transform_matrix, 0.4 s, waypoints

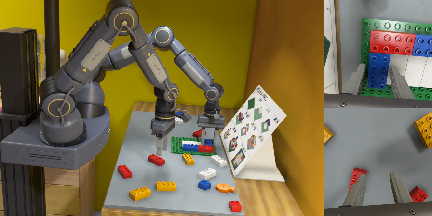R 408 -85 100, 0 0 -100, -29 -96 0, 39. L 593 166 42, 0 0 -100, -100 -6 0, 41. Base. Camera 475 -1299 666, -6 95 -32, 99 9 7
right matrix: 0.957 -0.291 0.003 0.408 -0.291 -0.957 0.000 -0.085 0.003 0.000 -1.000 0.100; gripper: 0.039
left matrix: 0.064 -0.998 0.003 0.593 -0.998 -0.064 0.001 0.166 -0.001 -0.003 -1.000 0.042; gripper: 0.041
base: 0.000 0.000 0.000

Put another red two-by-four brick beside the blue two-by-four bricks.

right matrix: 0.957 -0.291 0.003 0.408 -0.291 -0.957 0.000 -0.085 0.002 -0.001 -1.000 0.099
left matrix: 0.082 -0.997 0.002 0.593 -0.997 -0.082 0.002 0.168 -0.001 -0.003 -1.000 0.058; gripper: 0.080
